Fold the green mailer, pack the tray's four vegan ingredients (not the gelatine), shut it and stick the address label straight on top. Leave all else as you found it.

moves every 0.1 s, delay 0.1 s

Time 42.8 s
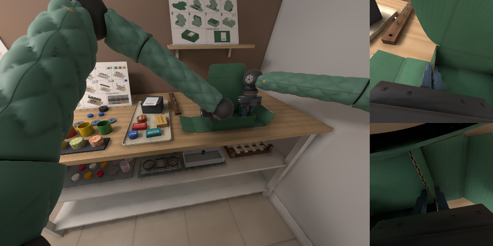C534 R586593399503598479599500515022e659531308 L529588403488558581599500515003e432484358

R499464503504498501500
R499452505505498500500
R510455508505498500478
R529469513506499501500e505494492
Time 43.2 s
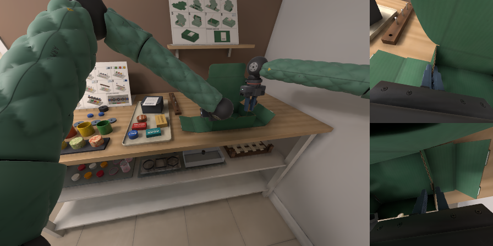C534 R588576401503599486598499518022e659524305 L529587403488557581599500515003e432484358

R546486517506500502500e510502489
R554494518506500501500e511507489
R553501518506500500500e510510491
R551505518506500500500e509512492
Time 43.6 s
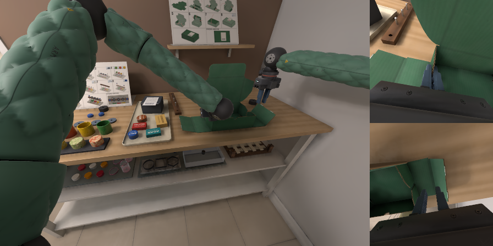C534 R610573409501600495598500518022e665525298 L529588403488557581599500514003e431484358

R540517514505500500500e507516496
R521535507503500500500e505522500
R504541502502500500500e502521504
R497535500
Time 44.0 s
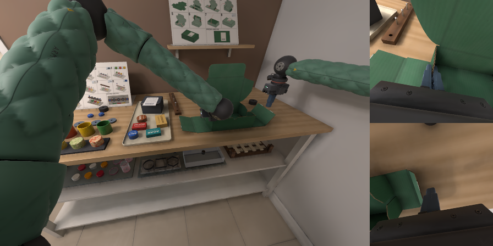C534 R621586413500600499598500518000e668532296 L529588403488557581599500515003e431484358

R496522499
R497508499
R498500499
hold
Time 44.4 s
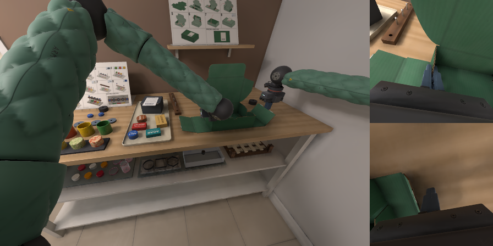C534 R620592413500600500598500518000e669535296 L529588403488557581599500515002e431484358

hold
hold
R495500494499501509500
R489501488497502519500
R484503489496501524500
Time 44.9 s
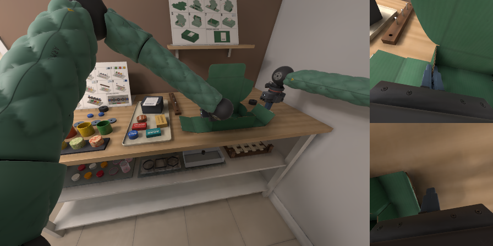C534 R618593411486599498598514516000e671538293 L529588403488557581599500515003e432484358

R480504494496500524500
R479504497497500520500
R482501497498500514510e498514505
R487492497498500509509
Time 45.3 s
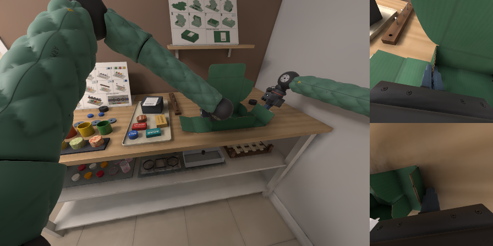C534 R610595409459591493590542515000e672546292 L529588403488557581599500515002e431484358

R490483497499500506524
R487478497
R483475496500500501517
R475473495
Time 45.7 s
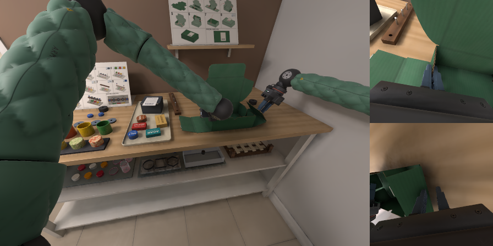C534 R605587408454588493587547514030e672544293 L529588403488557581599500514003e431484358

R468474494500500500508e491489512
R465481494
R464489494501500500516
R466498496505502501500
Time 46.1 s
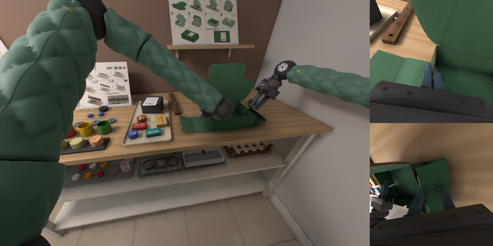C534 R592579406454588493587547514054e670540295 L529587403488557581599500515003e431484358

R469503497510505500493
R478508501517508495500
R487511505522509489482e506495490
R495512507524507484500e504491492
